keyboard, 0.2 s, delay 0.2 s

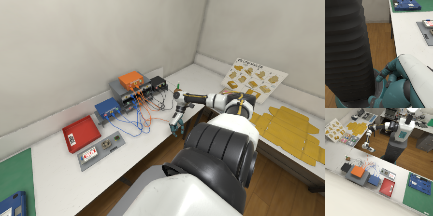R 105 629 341, 28 78 -56, -89 0 -45, 18, tips 15 24 124, 15 70 125, 6 44 74, -10 41 66, -21 39 60. Base. Head -50 48. Camera 748, 0 75 67, 100 0 0

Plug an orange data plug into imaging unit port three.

> d1 x1 B -9 -34 4.1
